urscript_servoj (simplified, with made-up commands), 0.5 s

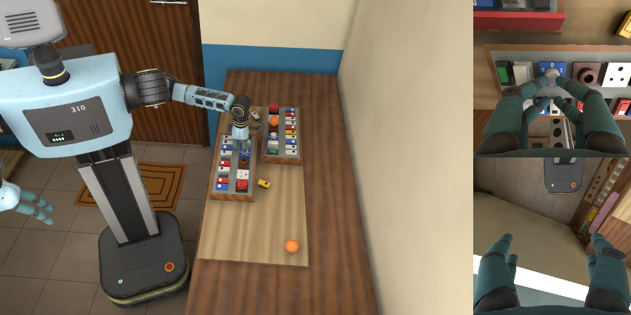R joints 126 44 -101 115 -60 92 159, 379 -130 427, 0 0 -100, 0 100 0, 112, tips 19 -66 131, 19 66 131, -19 66 131, -19 -66 131. L joints -54 3 67 118 -132 91 -75, 25 530 92, 0 0 -100, 92 -38 0, 8, tips 19 13 131, 19 -12 131, -19 -10 131, -19 10 131. Torso joints 807. Base. Camera 926 226 1132, -62 20 -76, 30 95 0
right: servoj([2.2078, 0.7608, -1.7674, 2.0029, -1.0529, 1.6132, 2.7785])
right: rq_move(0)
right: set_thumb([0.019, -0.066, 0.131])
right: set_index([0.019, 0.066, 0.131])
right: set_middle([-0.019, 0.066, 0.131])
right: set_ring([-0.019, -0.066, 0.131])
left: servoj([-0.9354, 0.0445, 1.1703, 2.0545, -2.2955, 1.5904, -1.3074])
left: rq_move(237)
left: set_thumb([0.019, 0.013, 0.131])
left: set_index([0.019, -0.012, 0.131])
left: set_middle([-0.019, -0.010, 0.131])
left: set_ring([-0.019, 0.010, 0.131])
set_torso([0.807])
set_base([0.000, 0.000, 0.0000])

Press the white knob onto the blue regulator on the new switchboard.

right: servoj([2.2080, 0.7532, -1.7664, 1.9978, -1.0511, 1.6138, 2.7807])
left: servoj([-0.9241, 0.0455, 1.1505, 2.0213, -2.3090, 1.5634, -1.3202])
left: rq_move(255)
left: set_thumb([0.019, 0.007, 0.129])
left: set_index([0.019, -0.003, 0.127])
left: set_middle([-0.019, 0.000, 0.127])
left: set_ring([-0.019, 0.000, 0.127])
set_base([0.000, 0.000, -0.0001])
